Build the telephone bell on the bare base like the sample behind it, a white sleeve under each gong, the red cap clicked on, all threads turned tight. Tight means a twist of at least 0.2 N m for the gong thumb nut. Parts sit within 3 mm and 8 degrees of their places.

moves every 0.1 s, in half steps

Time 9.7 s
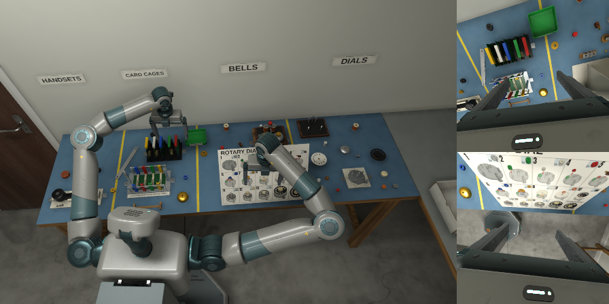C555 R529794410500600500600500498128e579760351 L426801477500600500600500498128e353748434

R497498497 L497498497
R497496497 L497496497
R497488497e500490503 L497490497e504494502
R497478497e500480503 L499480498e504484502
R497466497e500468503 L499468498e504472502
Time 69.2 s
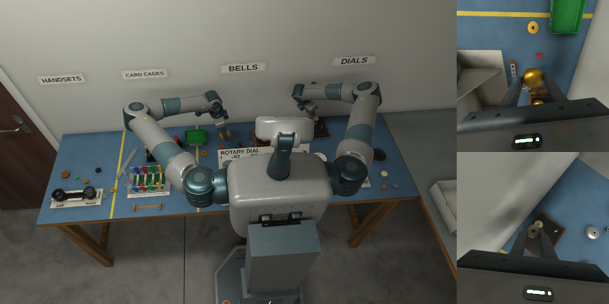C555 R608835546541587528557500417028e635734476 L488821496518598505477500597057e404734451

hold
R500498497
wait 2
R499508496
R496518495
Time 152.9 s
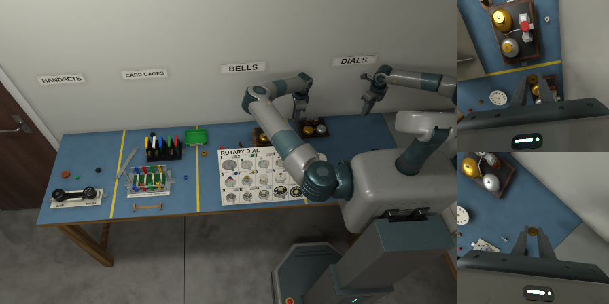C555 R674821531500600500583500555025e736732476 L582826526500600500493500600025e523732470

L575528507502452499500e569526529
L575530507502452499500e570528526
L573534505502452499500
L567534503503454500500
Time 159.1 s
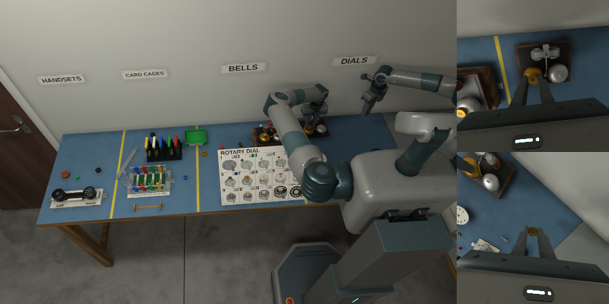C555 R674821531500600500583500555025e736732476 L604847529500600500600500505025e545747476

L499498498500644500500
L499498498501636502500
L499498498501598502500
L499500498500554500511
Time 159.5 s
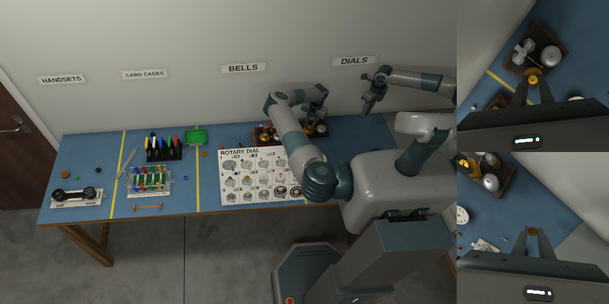C555 R674821531500600500583500555025e736732476 L604847529500600500582500443025e545747476

hold
hold
hold
L499498496501492502500
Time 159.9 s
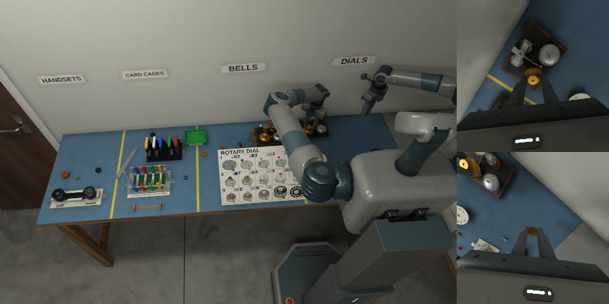C555 R674821531500600500583500555025e736732476 L604847529500600500577500436036e545747476

L499496496501456502500
L499496496500414500500
L499498498500382500500
L499498498502368499500e510502502
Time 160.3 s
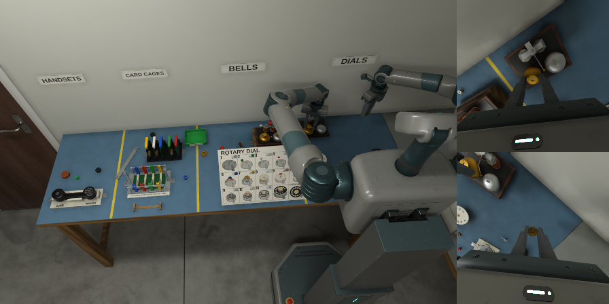C555 R674821531500600500583500555025e736732476 L604847529500600500598500478036e545747476

L499498498502364499500
L499498496502362499500
L499498496500362500500
L499498496500362500500
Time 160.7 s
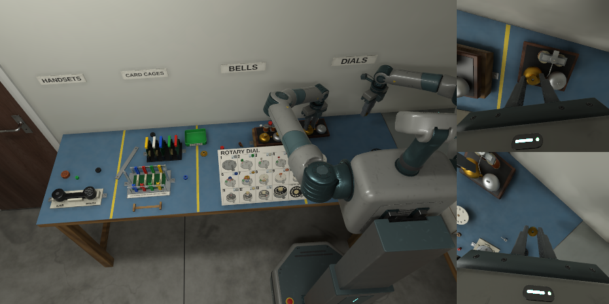C555 R674821531500600500583500555025e736732476 L604847529499600500584500554036e545747476

L499498498500362500500
L499498498502362499500
L497498497502362499500
L497498497502362499500e503502500
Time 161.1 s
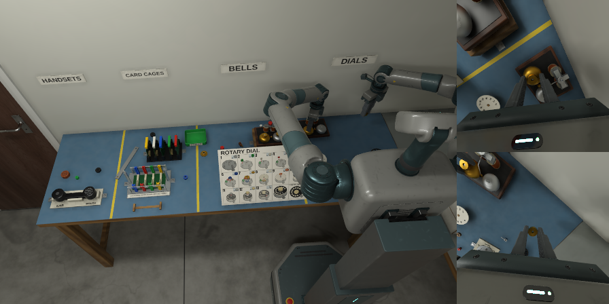C555 R674821531500600500583500555025e736732476 L604847529500600500522500598036e545747476

L497498497500362500500
L499498498500364500500
L500498497500364500500
L500498497502362499500
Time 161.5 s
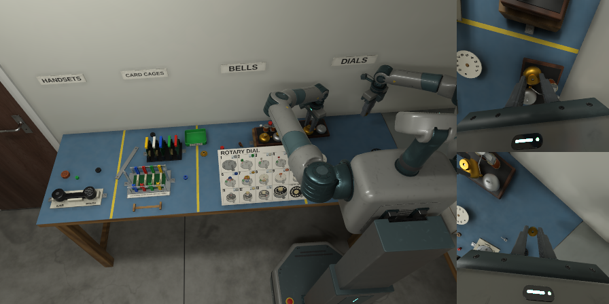C555 R674821531500600500583500555025e736732476 L604847529500600500446500584036e546747476

L499498496503362500500
L497498497503362500500
L497498497500362500500e508502501
L497498497500362500500
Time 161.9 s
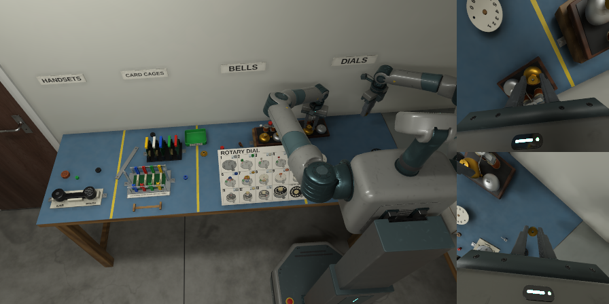C555 R674821531500600500583500555025e736732476 L604847529500600500402500521036e545748476

L499496498500362500500
L500498497502362499500
L500498497502362499500
L497498497502370499500
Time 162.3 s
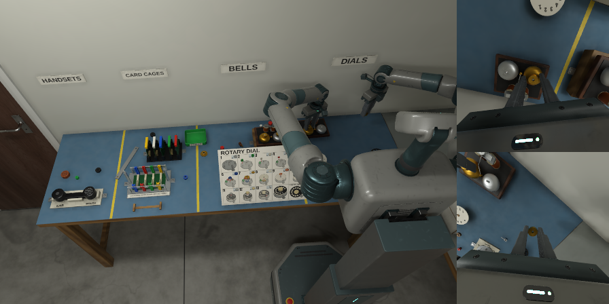C555 R674821531500600500583500555025e736732476 L605847529500600500416500446036e545747476

L497498497500406500500
L497498497500448500500
hold
hold
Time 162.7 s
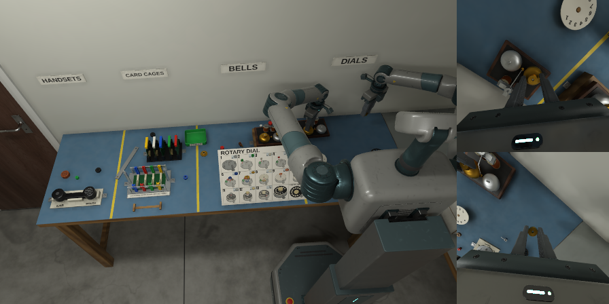C555 R674821531500600500583500555025e736732476 L604847529500600500437500422036e545748476

hold
L499496498500500500464
hold
hold
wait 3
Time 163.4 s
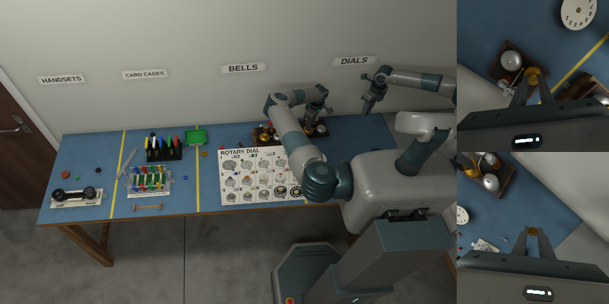C555 R674821531500600500583500555025e736732476 L604847529500600500437500422025e545748476

L499496498500544500500
L499496498500588500500
L499496498500622500500
L499496498500634500500
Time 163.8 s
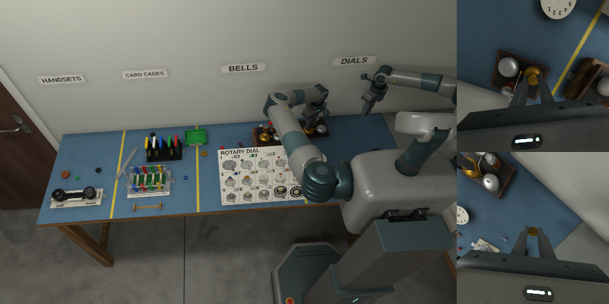C555 R674821531500600500583500555025e736732476 L604847529500600500413500451025e545748476

L499496498500638500500
L499496498500638500500e511496504
L499498498500638500500
L499498498500638500500
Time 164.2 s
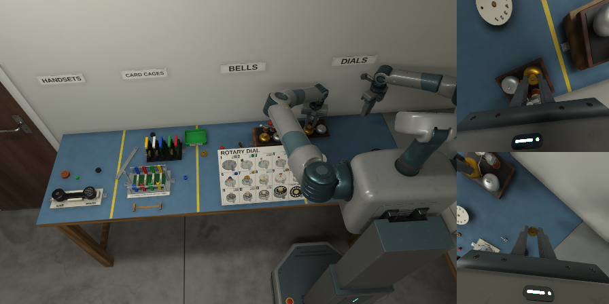C555 R674821531500600500583500555025e736732476 L604847529500600500404500526025e545747476

L499496498500638500500
L499496498500638500500
L499496498500638500500
L499496498500638500500
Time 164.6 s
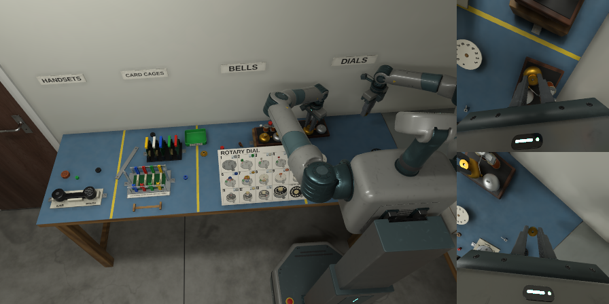C555 R674821531500600500583500555025e736732476 L604847529500600500442500582025e545747476

L499496498500638500500
L499496498500638500500
L500496497500638500500
L500496497500638500500
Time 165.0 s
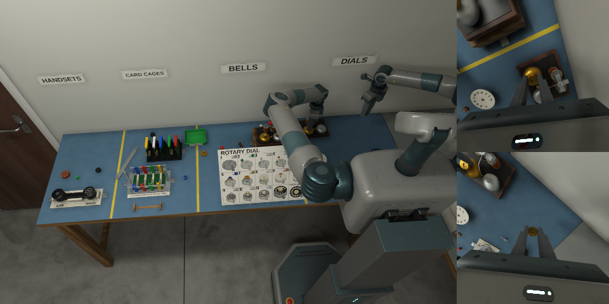C555 R674821531500600500583500555025e736732476 L604847529500600500527500596025e545747476

L500496497501638502500
L500498497501638502500e510498502
L500496497500638500500
L500496497498638501500
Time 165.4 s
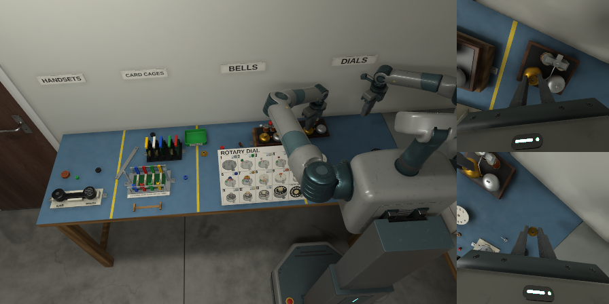C555 R674821531500600500583500555025e736732476 L604847529500600500587500549025e545747476

L499496498498638501500
L499496498500638500500
L499498498500638500500
L499498498501632502500
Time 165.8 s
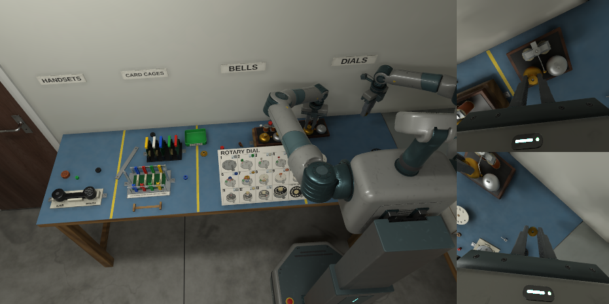C555 R674821531500600500583500555025e736732476 L604847529500600500596500473025e545747476

L499498498501594502500
L499496498501552502511
hold
L499498496
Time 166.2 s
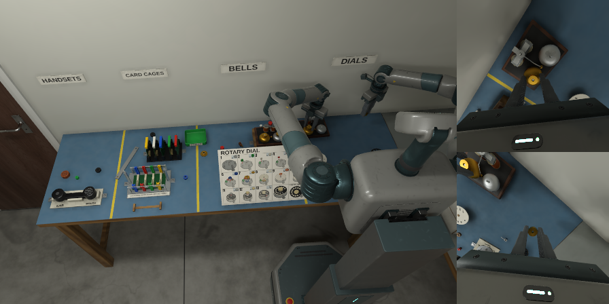C555 R674821531500600500583500555025e736732476 L604847529500600500577500436036e545747476

hold
L499498496500500500500
L497498497
hold
hold
